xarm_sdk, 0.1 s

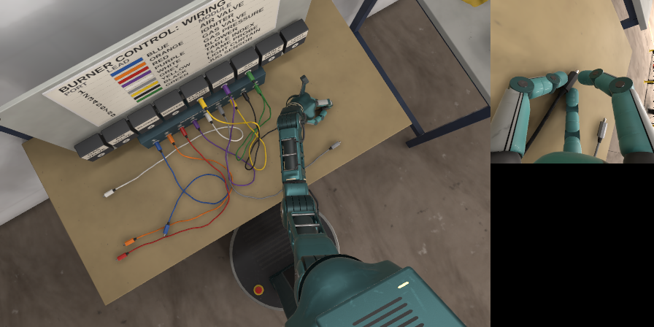R 437 -349 19, -21 -75 -63, -92 -6 38, 17, tips 0 -16 152, 15 9 152, -15 8 152. Base. Camera 269 62 1281, 11 -6 -99, -51 -86 0
arm.set_servo_cartesian([437.4, -349.1, 19.2, 148.4, -42.8, -63.8])
arm.set_gripper_position(100)
arm.move_thumb(0.0, -16.3, 151.8)
arm.move_index(15.3, 8.8, 152.4)
arm.move_middle(-14.7, 8.5, 152.2)
base.move(0.0, 0.0, 0.0)

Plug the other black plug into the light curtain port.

arm.set_servo_cartesian([435.3, -348.5, 14.6, 148.3, -42.3, -63.9])
arm.set_gripper_position(63)
arm.move_thumb(0.0, -14.0, 151.4)
arm.move_index(11.4, 6.9, 151.4)
arm.move_middle(-10.9, 6.6, 151.2)
